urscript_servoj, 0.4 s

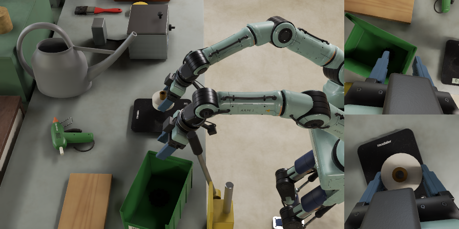R joints -24 46 -4 59 -41 51 44, 599 -44 74, 52 -7 -85, -15 -99 0, 79. L joints -5 31 -8 47 -12 62 -7, 585 285 204, 54 -1 -84, -1 -100 0, 52. Torso joints 296. Camera 499 1141 1262, 4 -68 -73, -100 -4 -2
servoj([-0.4238, 0.8060, -0.0644, 1.0273, -0.7166, 0.8900, 0.7630]) # right
rq_move(41) # right
servoj([-0.0925, 0.5341, -0.1426, 0.8139, -0.2089, 1.0829, -0.1146]) # left
rq_move(113) # left
set_torso([0.296])

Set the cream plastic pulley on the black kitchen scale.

servoj([-0.4265, 0.9043, -0.0454, 0.9101, -0.7056, 0.9039, 0.7182]) # right
rq_move(68) # right
servoj([-0.0926, 0.5326, -0.1425, 0.8164, -0.2087, 1.0817, -0.1147]) # left
